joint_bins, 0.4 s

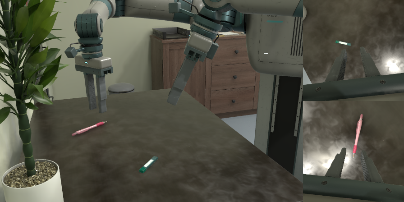R joints 116 72 -123 104 96 -80 41, 526 -506 70, -2 1 -100, -20 -98 0, 40. L joints 96 4 -87 90 88 -71 20, 593 -197 170, 15 -37 -92, -93 -37 0, 36. Torso joints 570. Camera 1248 127 408, -81 -48 -32, -50 86 -3

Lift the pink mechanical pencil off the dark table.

113 125 137 119 125 133 127 79 121 129 130 127 131 135 102 72 128
